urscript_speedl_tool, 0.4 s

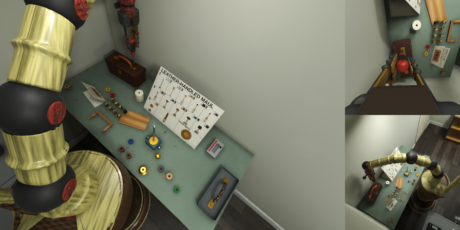R -156 581 763, -1 100 0, -65 0 -76, 31. Base. Camera 886, 10 87 49, 99 -12 0

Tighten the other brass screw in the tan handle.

speedl(in_tool([-0.004, -0.004, 0.000, 0.00, -0.01, -2.06]), a=5)
rq_move(214)
set_base([0.000, 0.000, 0.000])
